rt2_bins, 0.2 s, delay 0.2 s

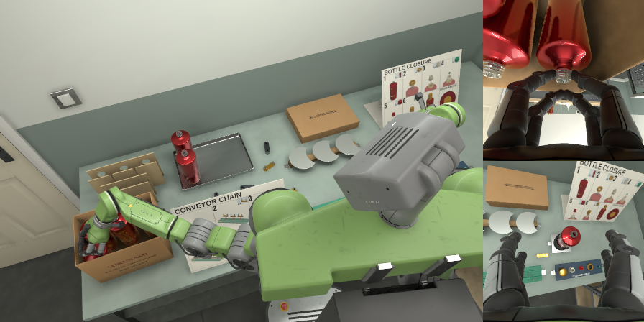R 553 -373 360, 64 -14 -75, 13 -95 29, 126, tips 18 -74 147, 18 74 147, -18 74 147, -18 -74 147. L 256 834 214, -27 61 -74, -91 -41 0, 18, tips 18 17 146, 18 -18 146, -18 -4 147, -18 6 146. Base. Camera -209 272 1297, 58 -1 -82, -9 -99 -6

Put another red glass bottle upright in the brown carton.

0 128 128 128 128 128 128 0 128 128 128 128 128 128 128 128 128 128 128 128 128 128 128 128 128 128 210 128 130 128 128 126 128 128 127 128 128 129 128 128 128 128
